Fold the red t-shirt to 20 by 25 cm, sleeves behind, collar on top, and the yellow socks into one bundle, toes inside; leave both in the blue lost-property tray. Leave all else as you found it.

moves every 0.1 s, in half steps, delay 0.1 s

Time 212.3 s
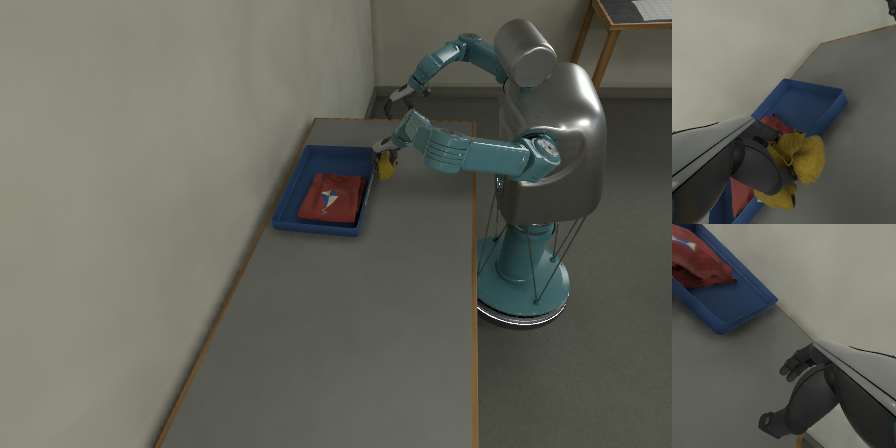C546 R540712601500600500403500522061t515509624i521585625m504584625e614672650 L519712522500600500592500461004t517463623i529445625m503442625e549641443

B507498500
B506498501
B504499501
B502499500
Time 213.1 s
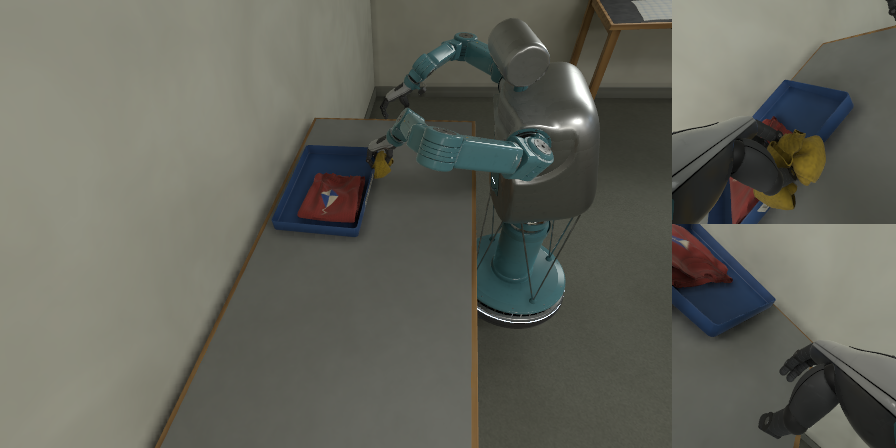C546 R538712602500600500403500522061t515509624i521585625m504584625e611672651 L516712524500600500592500461004t517463623i529445625m503442625e547641444

L497498505500504500500
L492498512500510500500
L486496517500514500500
L483496522500518500500
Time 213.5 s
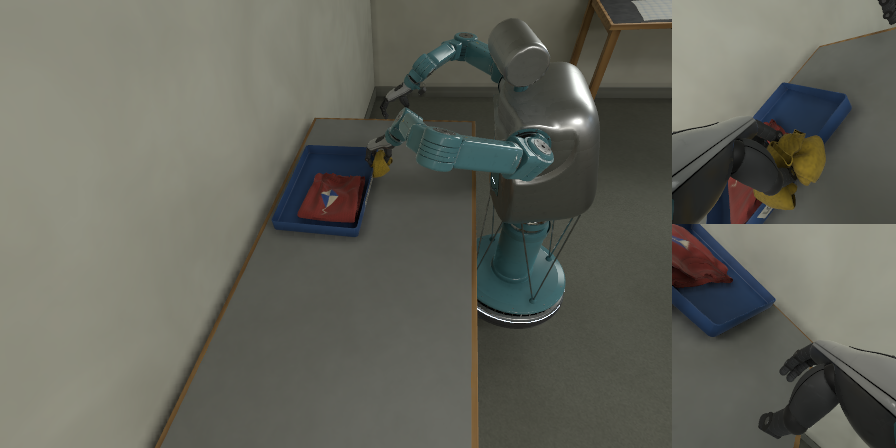C546 R537712602500600500403500522061t515509624i521585625m504584625e611672651 L514712526500600499590500456004t517463623i529445624m503442625e546642445

L479496527500524500500
L475496529502528501500
L474496531502528501500
L476496532501528498500
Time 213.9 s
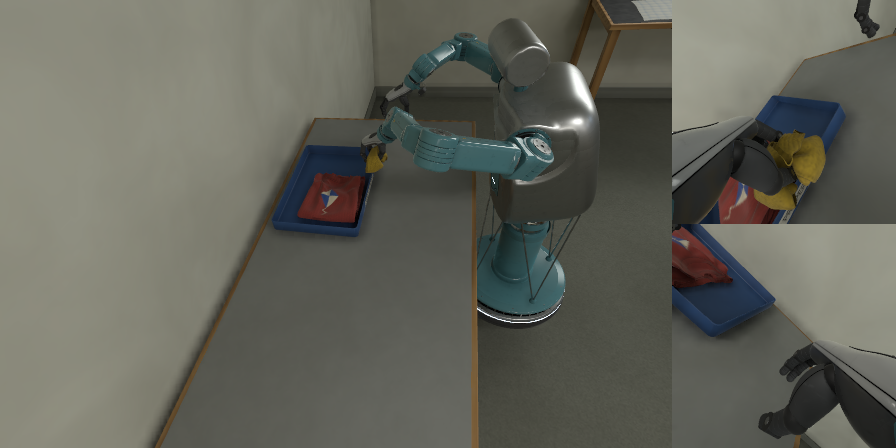C546 R537712602500600500403500522061t515509624i521585625m504584625e611672651 L509711532500600500580500440004t517463623i529445624m503443625e545644448

L476498532501528498500
L475500529502528501500m501511495e491510520
L475498529502528501500e490516522
L475498529502528501500e489520524
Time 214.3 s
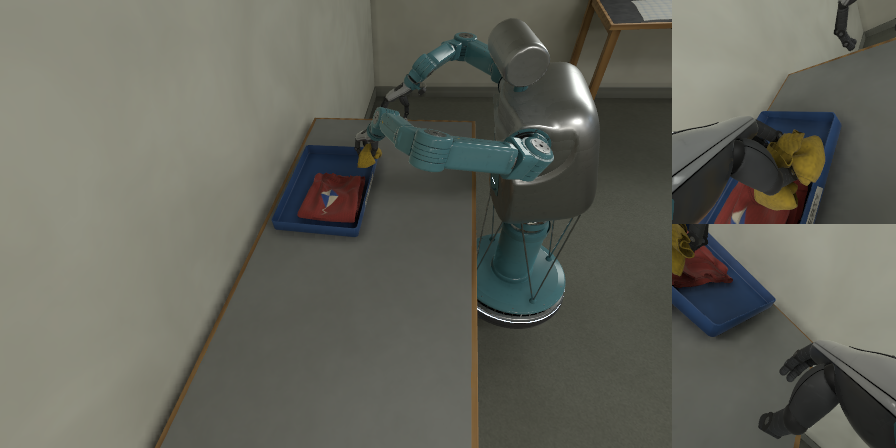C546 R537712602500600500403500522061t515509624i521585625m504584625e611672651 L504710538500600500566500425003t517462623i529445624m503443624e543647452

L477500530500530500500e488526525
L475500529500530500500
L474502531500528500500
L473502532502528501500
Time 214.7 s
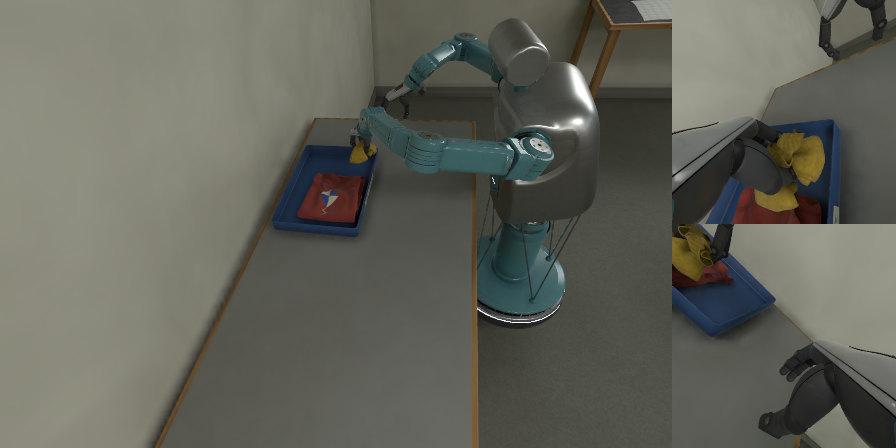C546 R537712602500600500403500522061t515509624i521585625m504584625e611672651 L499710545500600500549500413003t517462623i529445624m503444624e540654458

L475502534501528503500t502468485
L472504534499528502500
L473506532500528500500
L474508531500530500500t502468484m502511495
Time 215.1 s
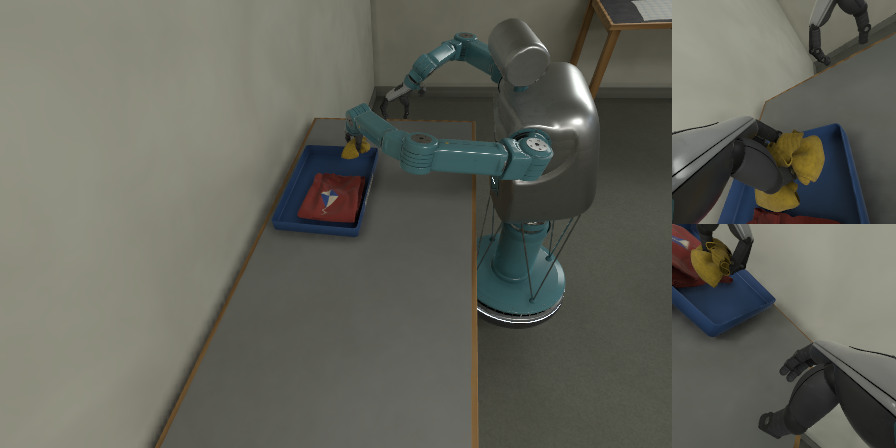C546 R537712602500600500403500522061t515509624i521585625m504584625e611672651 L493711552500600500530500405002t518462624i529445625m503444625e538662469

L478510526502530501500i490519491
L483512522502528501500
L488520514499522502500
L492526509499518502500i494523489
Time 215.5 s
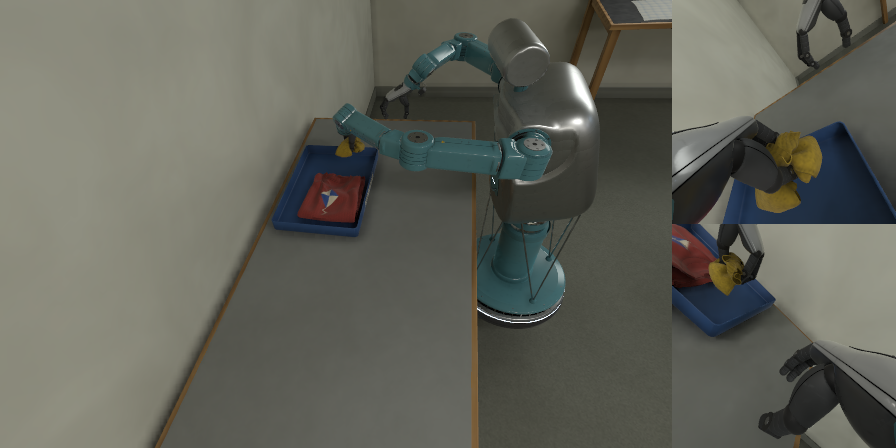C546 R537712602500600500403500522061t515509624i521585625m504584625e611672651 L490714557500600501511500401003t517461623i524442626m505443625e539668482

L492530504499512502500
L496528502500508500500
L500518500
L500506500
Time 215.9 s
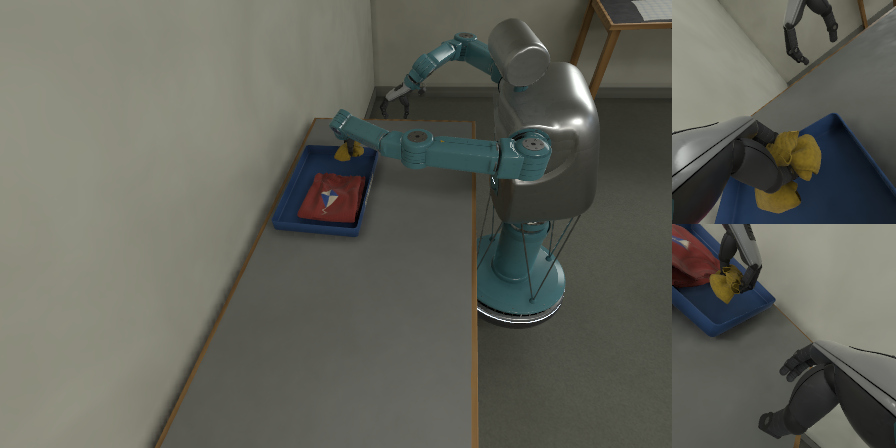C546 R537712602500600500403500522061t515509624i521585625m504584625e611672651 L489719557500600500505500400003t517461623i524442626m505443625e541672487

hold
hold
hold
L500504500
L500510500
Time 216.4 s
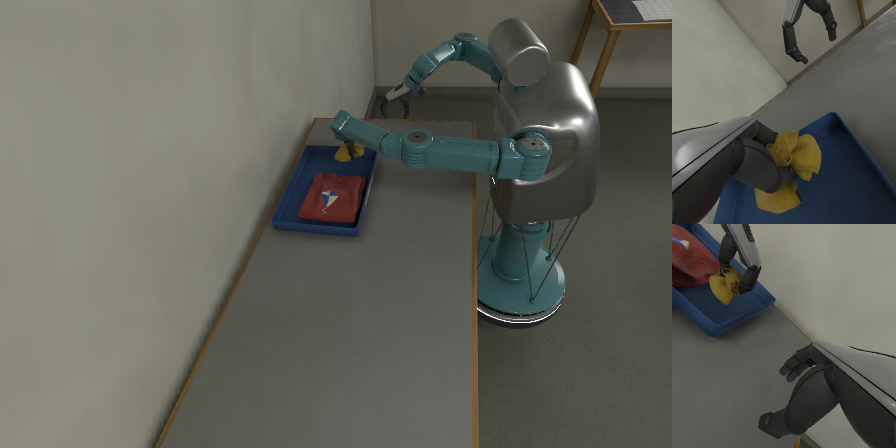C546 R537712602500600500403500522061t515509624i521585625m504584625e611672651 L489719557500600500505500400003t517461623i524442626m505443625e541672487

L500518500
L500524500
L500530500
L498532499
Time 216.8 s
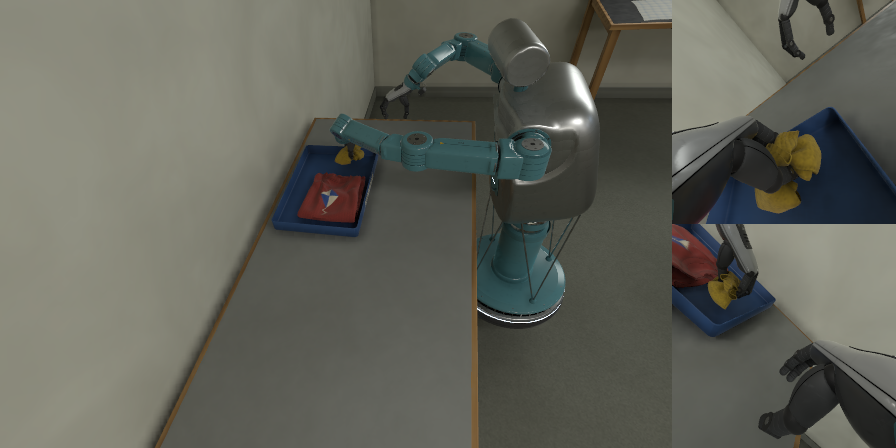C546 R537712602500600500403500522061t515509624i521585625m504584625e611672651 L489724557500600500505500400003t517461623i524442626m505443625e541674487

L498530499
L500526500
L501522498
L500514500
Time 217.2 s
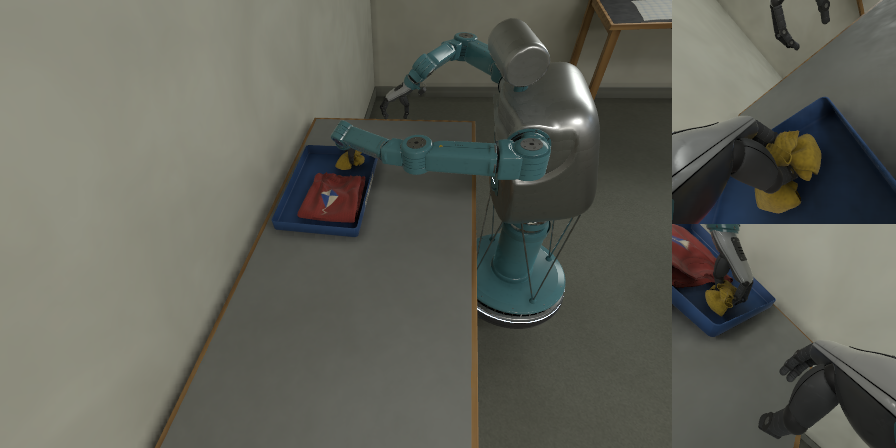C546 R537712602500600500403500522061t515509624i521585625m504584625e611672651 L489730557500600500505500400003t517461623i524442626m505443625e541678488

hold
L500502500
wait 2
Lt501474488i496519492m500508496
Lt499497498i497499499m499491500
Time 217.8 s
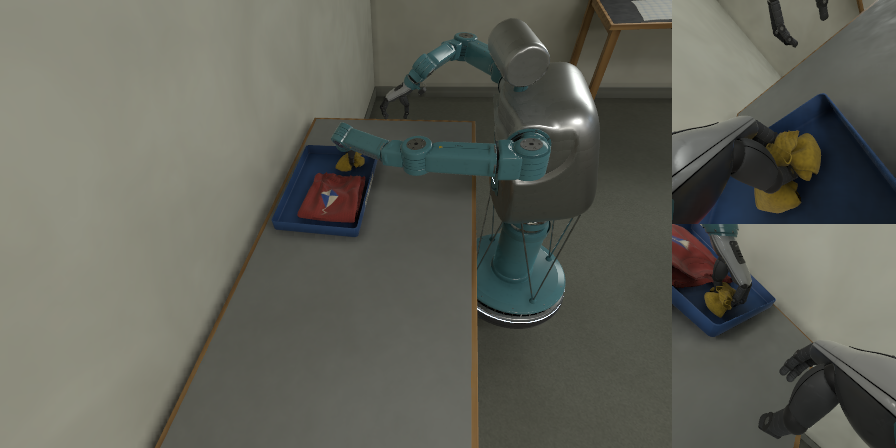C546 R537712602500600500403500522061t515509624i521585625m504584625e611672651 L489731557500600500505500400003t517461623i525442626m505443625e541678488

Lt498526502i497477501m499478501
Lt498536501i497470500m499473501
Lt499539499i497470498m500478500
Lt499519499i499485498m500484499
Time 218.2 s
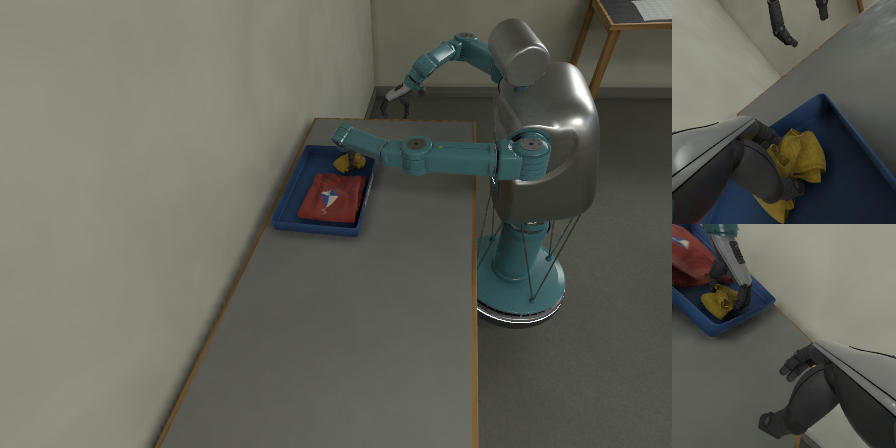C546 R537712602500600500403500522061t515509624i521585625m504584625e611672651 L489731557500600500505500400062t516492625i522414626m504417626e541678488

Lt500506499i499495499m500492499
Lt500498500
hold
Lt500499500
hold
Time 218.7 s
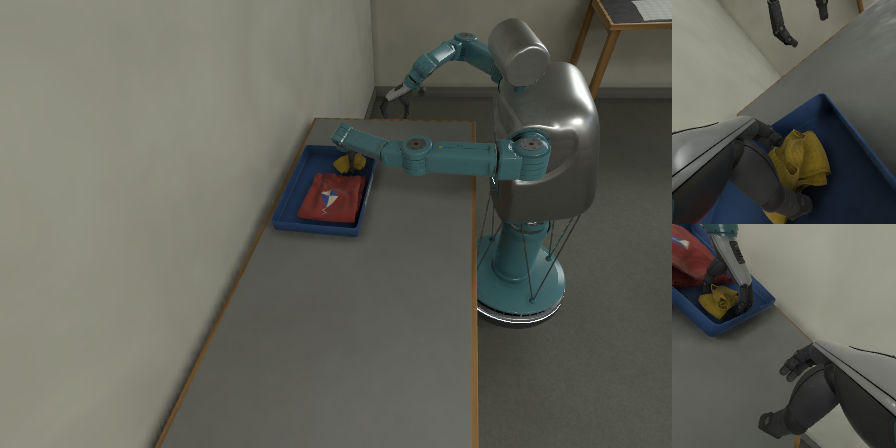C546 R537712602500600500403500522061t515509624i521585625m504584625e611672651 L489731557500600500505500400073t515497624i521409625m504409625e541678488

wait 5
L500494500t500503500i500497500m500497500
L500486500
L500476500
L500470500
L500464500e498472496
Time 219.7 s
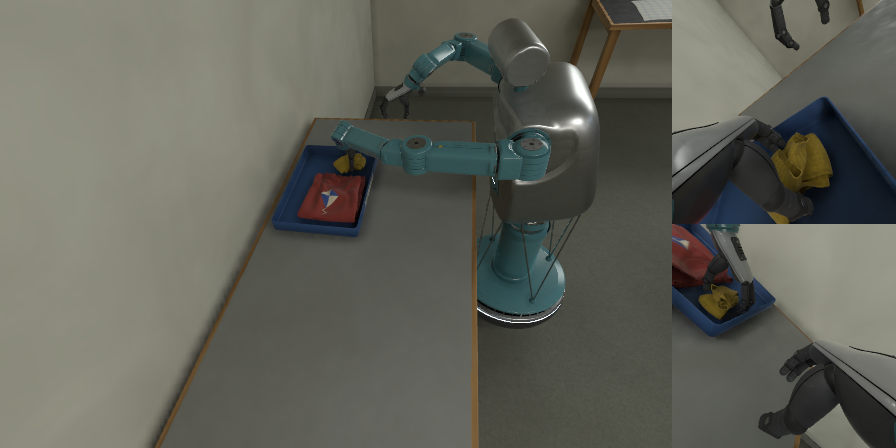C546 R537712602500600500403500522061t515509624i521585625m504584625e611672651 L489727557500600500505500400078t515500624i521406625m504406625e541676487

L500460500e499470497
L501456498e499474497
L504456498
L502460497
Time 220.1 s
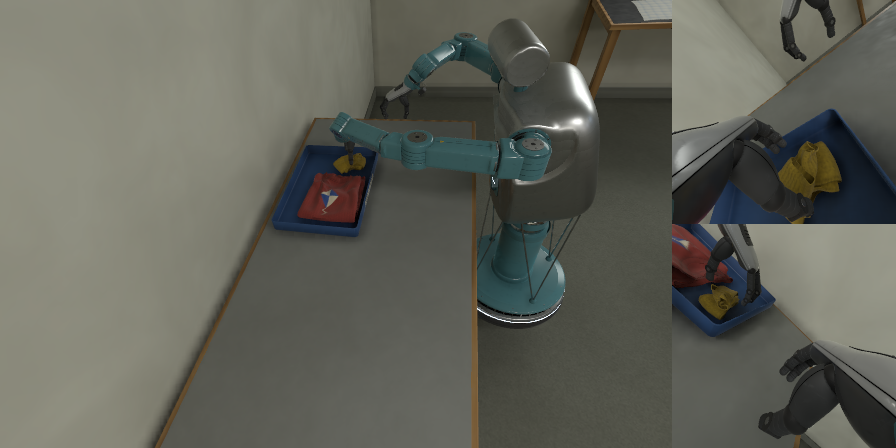C546 R537712602500600500403500522061t515509624i521585625m504584625e611672651 L489719557500600500505500400078t515500624i521406625m504406625e541670486

L501466498
L501474498
L501482498
L501490498
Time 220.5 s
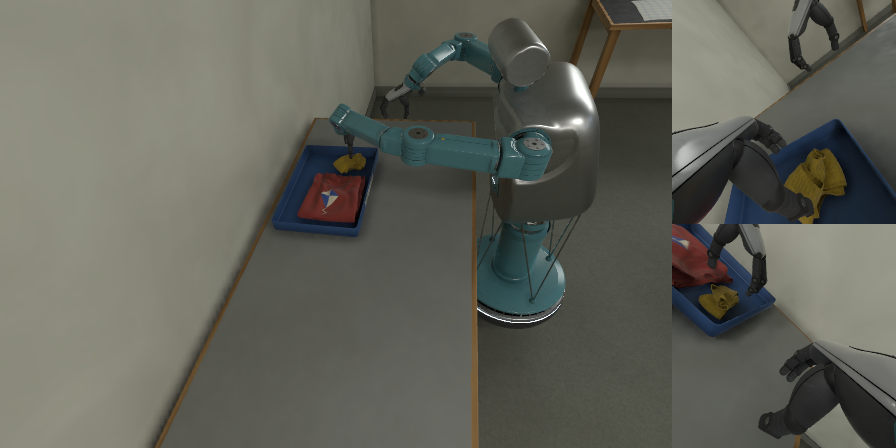C546 R537712602500600500403500522061t515509624i521585625m504584625e611672651 L489712556500600500505500400078t515500624i521406625m504406625e540667486

hold
hold
hold
L505496493500496500500t500505500i500496500m500495500
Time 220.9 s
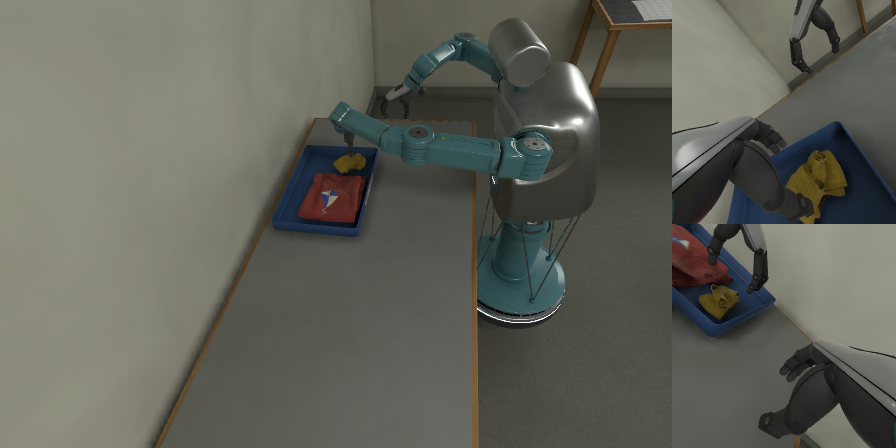C546 R537712602500600500403500522061t515509624i521585625m504584625e611672651 L489711556500600500505500400078t515500624i521406625m504406625e540667485

L509492487500492500500t500511499i500490499m500490500
L515486474500486500500t500511499i500489499m500489500
L523482467500482500500i500493499m500492500
L528478459500480500500
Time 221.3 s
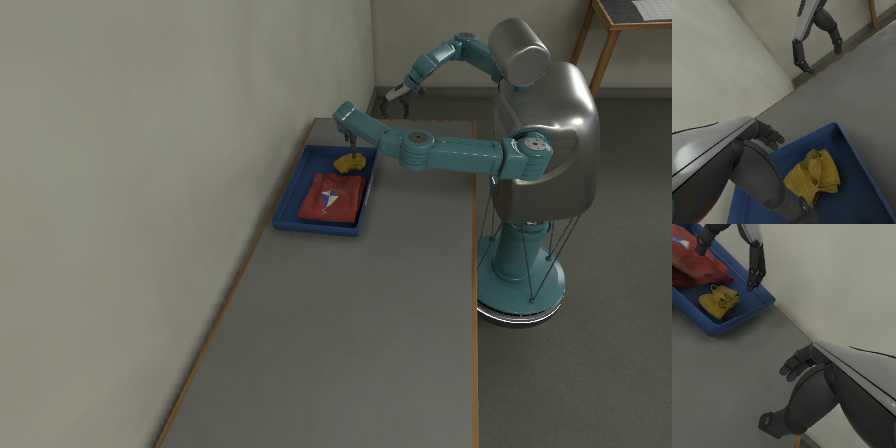C546 R537712602500600500403500522061t515509624i521585625m504584625e611672651 L492709552500600500514500401096t515511623i521394624m504395625e538664472

L532478454500478500500t500501500e502458419
L534480450500476500500e509458419
L535486449501474498500e513464424
L535490449499474497500
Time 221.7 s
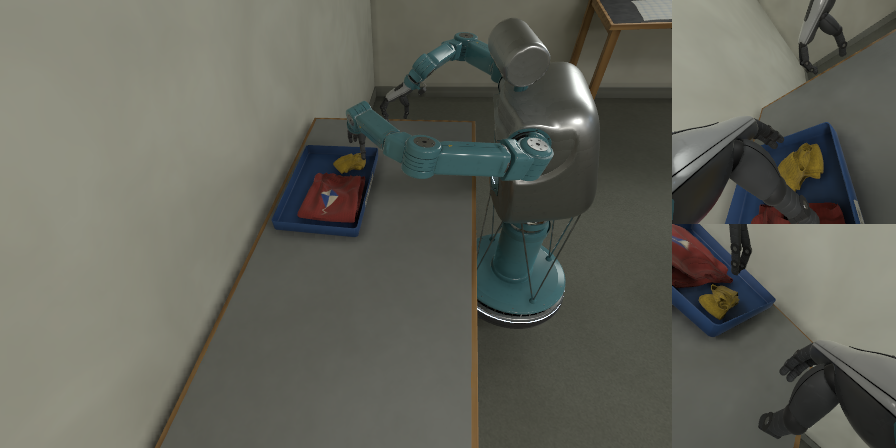C546 R538712602500600500403500522061t515509624i521585625m504584625e611672651 L499705541499600500531501405096t515512623i521395624m504394625e540656455

L533492448499474497500
L534492446500476500500
L534494443500476500500
L534496443498474499500
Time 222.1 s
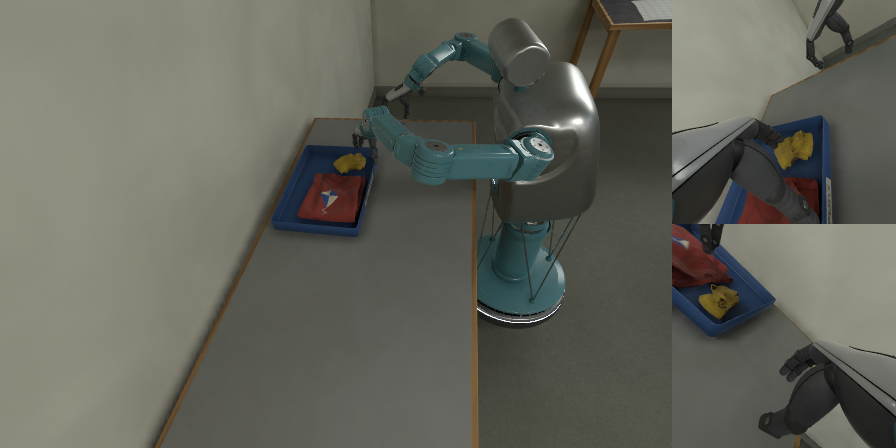C546 R538712602500600500403500522061t515509624i521585625m504584625e611672651 L506703530499600501548501412096t515512623i521395624m504394625e544650441

L533496445498474499500
L532496442498476499500
L533496440501476498500e533486448
L533498440501474498500
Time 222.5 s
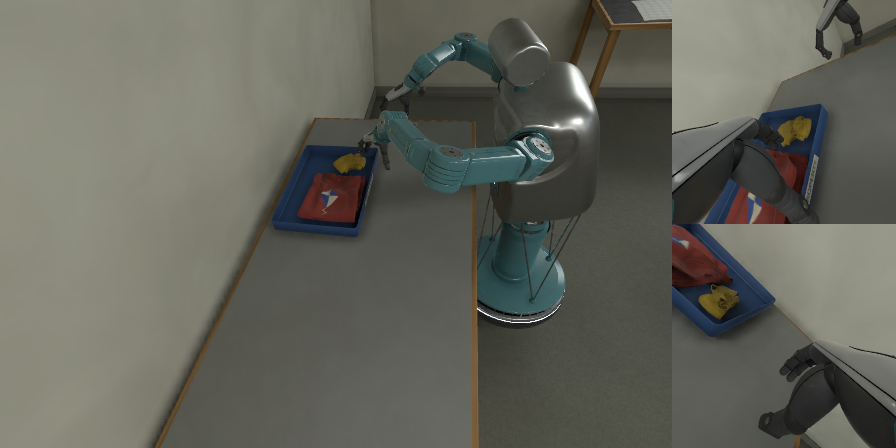C546 R537712602500600500403500522061t515509624i521585625m504584625e611672651 L513702518500600501563501423096t515512623i521395624m504394625e551647429

L533498440498474499500
L528498444498478499500
L525500452498482499500
L520500463498486499500
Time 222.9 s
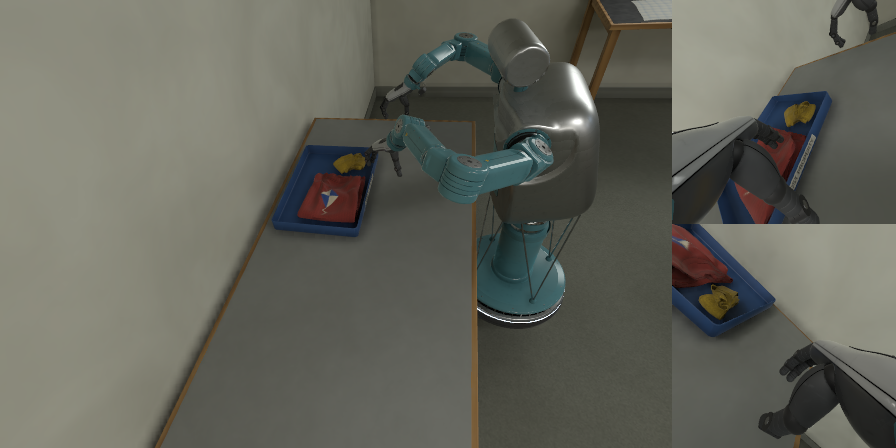C546 R538712602500600500403500522061t515509624i521585625m504584625e611672651 L520702506500600501575501434096t515512623i521395624m504394625e558647419

L514500473498490499500
L507500486500494500500
hold
hold
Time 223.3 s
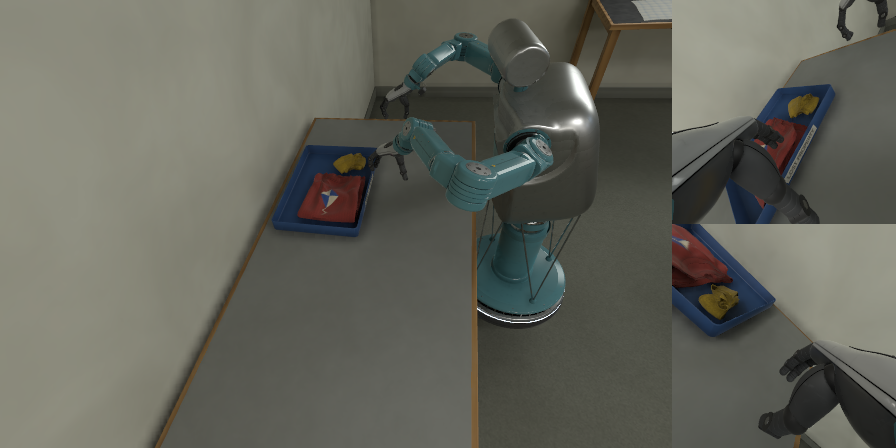C546 R537712602500600500403500522061t515509624i521585625m504584625e611672651 L522702502500600501579501438096t515512623i521395624m504394625e560648416

hold
R493498495t500505500i500495500m500495500
R485496490497498501500
R477494484494496501500t500505500i500495500m500495500
R470494480493494500500t500504500i500495500m500495500
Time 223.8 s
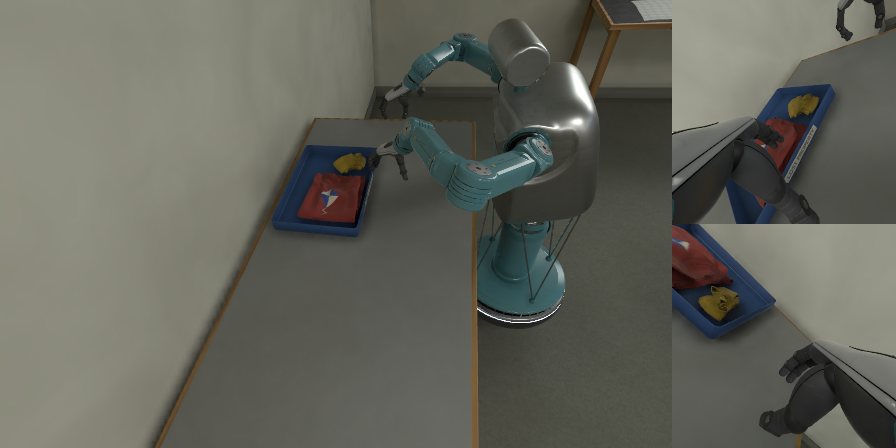C546 R535712601500600498402500521053t515513624i521581625m504580625e609672650 L522702502500600500579500438096t515512623i521395624m504394625e560648416

R462494474492492502500t500504500i500495500m500495500
R456494472492492502500t500504500i500495500m500495500
R454496471492492502500t500504500i500495500m500495500
R454496471489492502500t500504500i500495500m500495500
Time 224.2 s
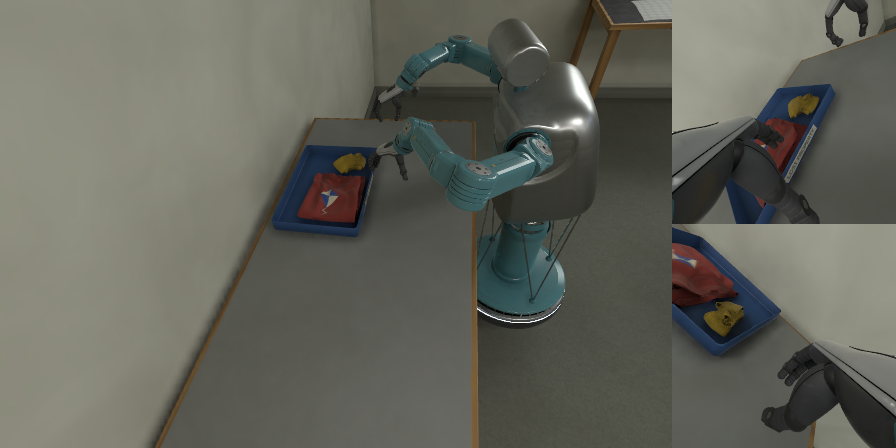C546 R527710595500600493401501516042t515517624i521575625m504574625e602672646 L522702502500600500579500438096t515512623i521395624m504394625e560648416

R454496471489492502500t500504500i500495500m500495500
R456498472492492502500t500504500i500495500m500495500
R456500472492492502500t500504500i500495500m500495500
R455498474491492503500t500504500i500495500m500495500e471500478
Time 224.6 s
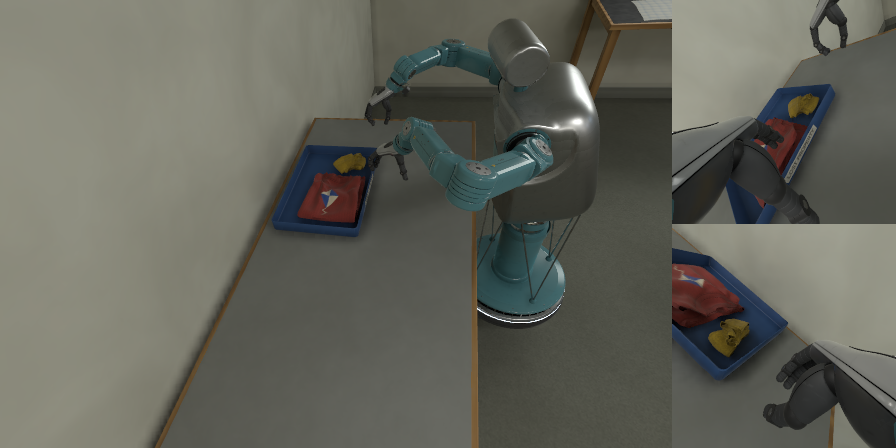C546 R517710589500599486401501510032t515522624i521569625m504568625e595674642 L522702502500600500579500438096t515512623i521395624m504394625e560648416

R455498474489492502500t500504500i500495500m500495500e473500476
R455500474489492502500t500504500i500495500m500495500e471502475
R455502474492492502500t500504500i500495500m500495500e470506472
R453502473492492502500t500505500i500495500m500495500
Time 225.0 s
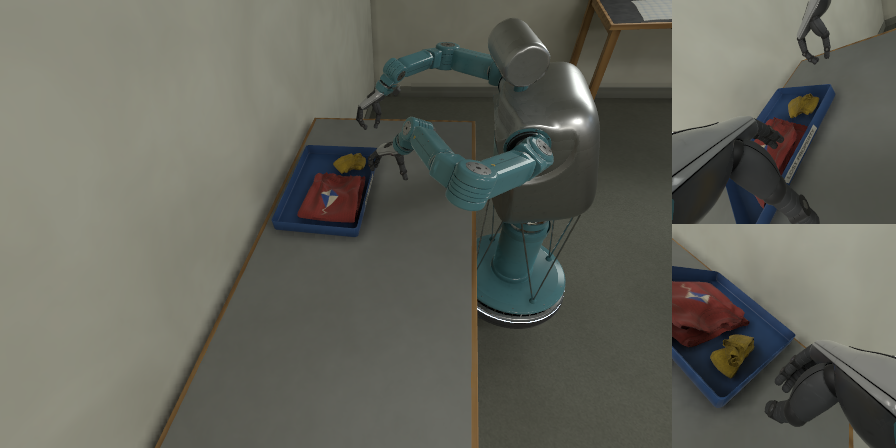C546 R508710583500598478400501504021t516526624i521563625m504562625e589674636 L522702502500600500579500438096t515512623i521395624m504394625e560648416

R450502471489492502500t499505500i500495500m500495500
R447506471487492501500t499505500i500495500m500495500 L500500500
R444510472487492501500t500505500i500494500m500495500
R444512472487492501500t500505500i500494500m500494500
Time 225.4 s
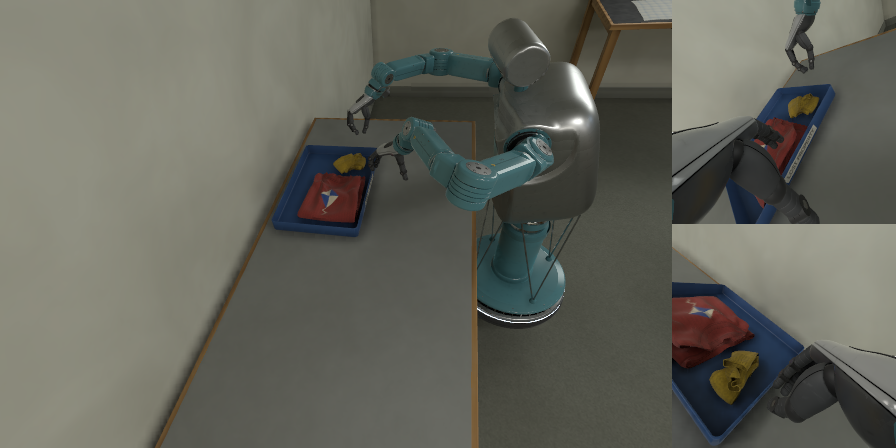C546 R497710577501596470400501498009t515532624i521557626m504556626e582676628 L521702502500600500579500438096t515512623i521395624m504394625e560648416

R449516472487492501500t500505500i500494500
R452520475488492499500t500505500
R462522481488492499500t500505500
R473526486487492501500t500505500
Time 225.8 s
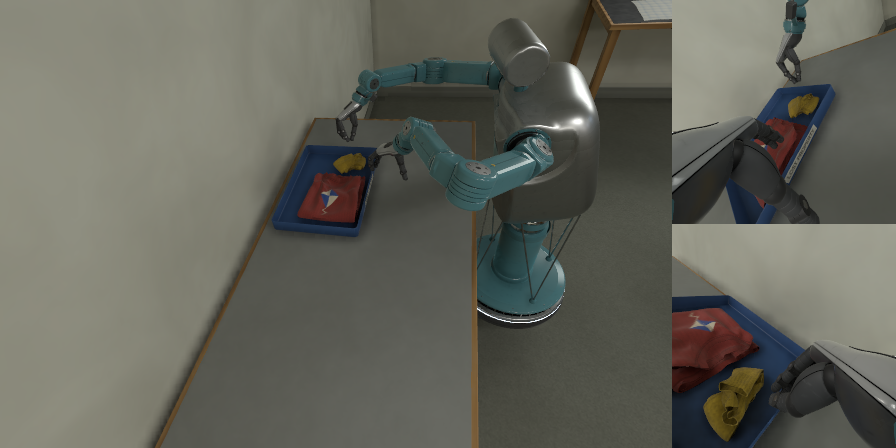C546 R486714571504592462400501491000t515538625i521551626m504551626e575680617 L521702502500600500579500438096t515512623i521395624m504394625e560648416

R484532492t500503500m500499500
R493540493t501509496i499493497m500497498
R496544495t502517493i499488495m500494497
R497546498500500500500t503522490i499485493m500493496
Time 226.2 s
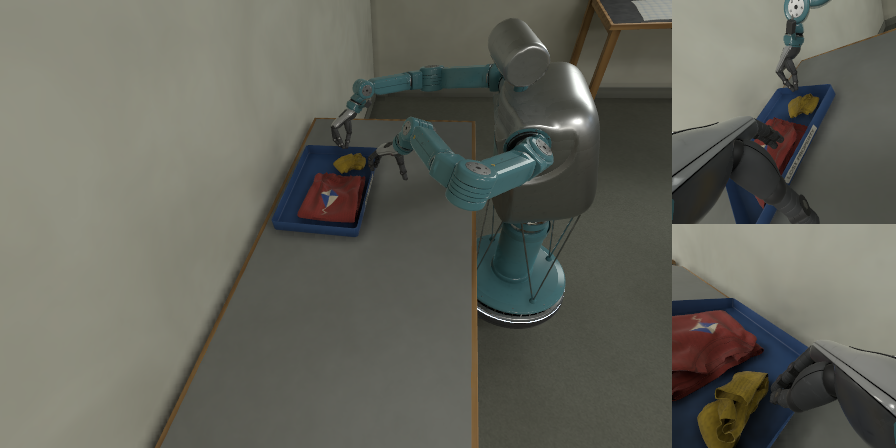C546 R483721569505591458401500488000t515541624i521550625m504549625e574685614 L521702502500600500579500438096t515512623i521395624m504394625e560648416

R498536499t502515494i499490495m500496498
R500526500t501505498i501495498m500499500
R500514500t502500500i504498500m500501501
Ri501499500
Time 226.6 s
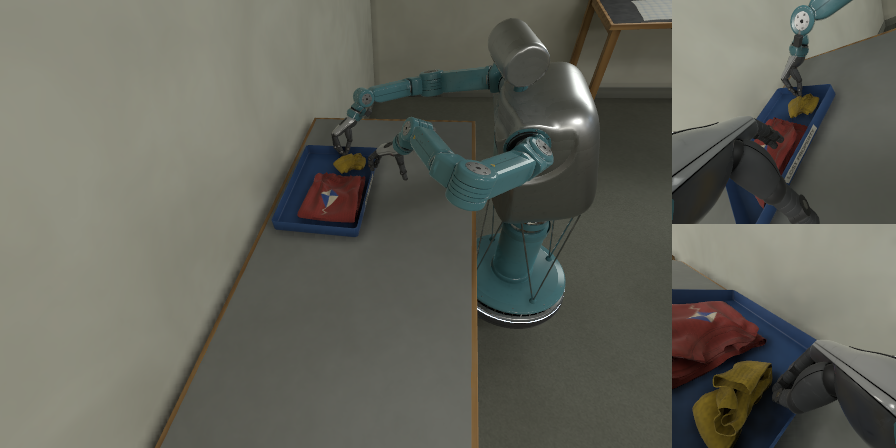C546 R483728569505591458401500488000t514542623i521551625m504548625e574688613 L521702502500600500579500438096t515512623i521395624m504394625e560648416

Rt500501499
hold
hold
R501500496
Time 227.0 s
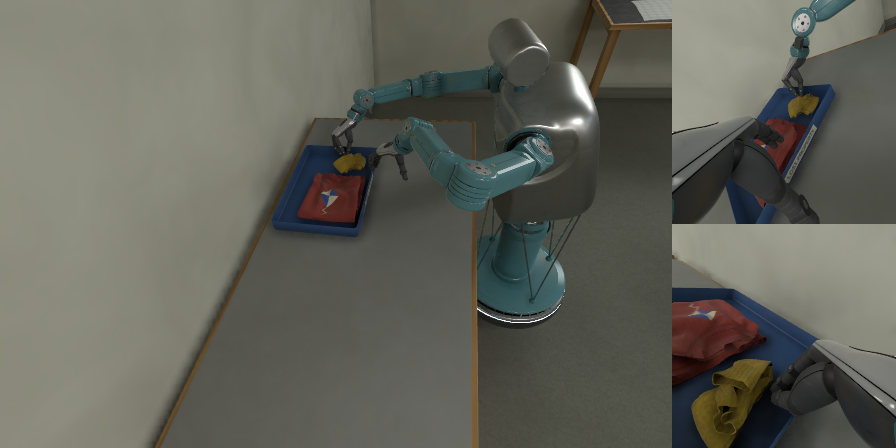C546 R483728569505591458401500488000t514540624i521549625m504549625e574688613 L521702502500600500579500438096t515512623i521395624m504394625e560648416

R501498491
R502498487
R502498487
R501500488t501503499i500497499m500499500
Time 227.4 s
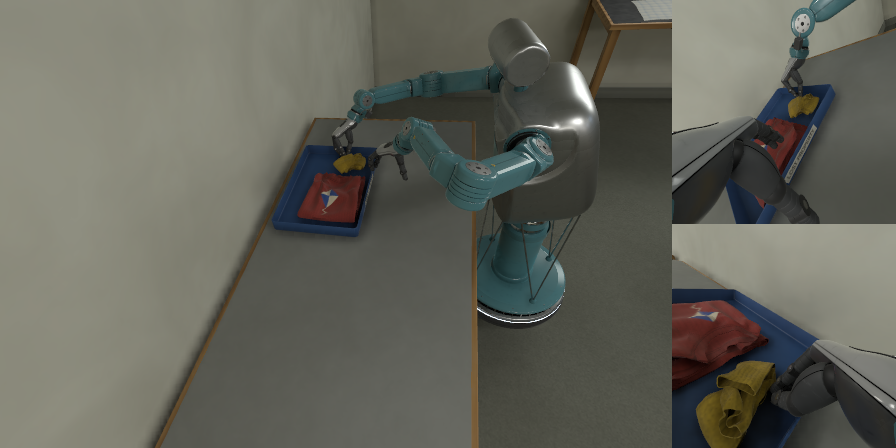C546 R483728567505591458401500488000t514540624i521549625m504549625e574688613 L521702502500600500579500438096t515512623i521395624m504394625e560648416

R501500488t502515495i499489496m501495498e498492499
R502500487t504527488i498481491m501491495
R501498488t505533483i497478488m501490494
R501498488m501490494
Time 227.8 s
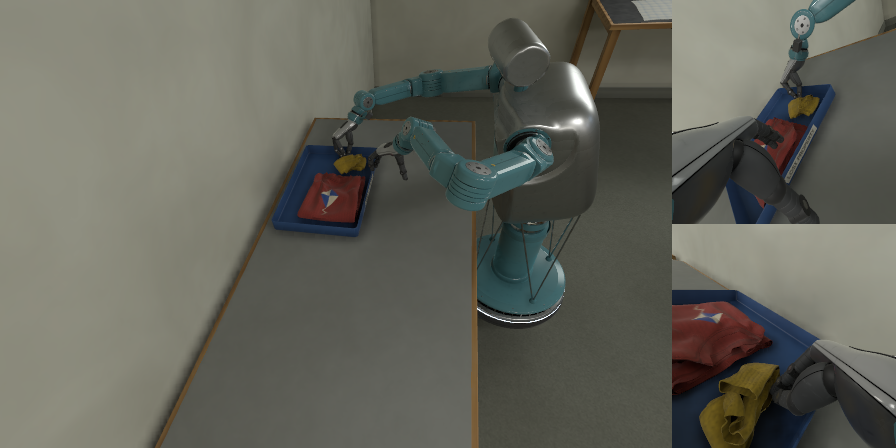C546 R484728564505591458401500488000t513543623i521546624m504547625e573687612 L521702502500600500579500438096t515512623i521395624m504394625e560648416

R502498489i497479488
R502500494t507529485
Rt507529485
hold
hold
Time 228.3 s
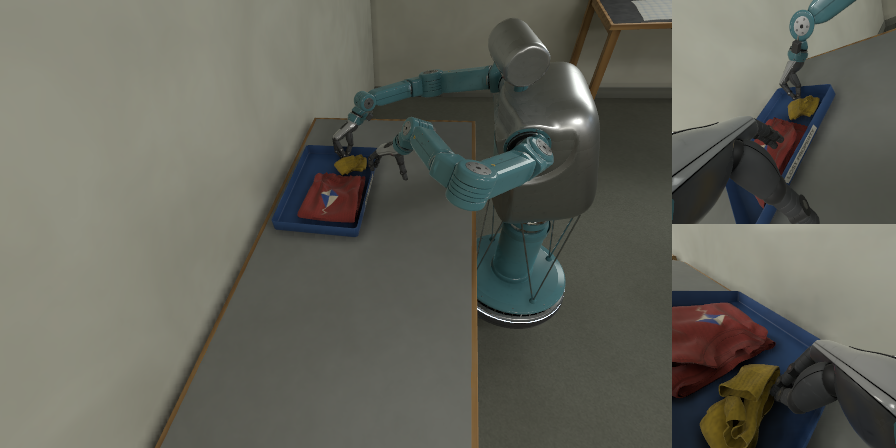C546 R484728563505591458401500488000t512546622i521545624m503548625e573687612 L521702502500600500579500438096t515512623i521395624m504394625e560648416

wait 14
R498498506i497481489
R498498513t506516492i498491495m502496496
R497494522t504495500i501509501m501511500
R496490527t503479503i500521503m501518501
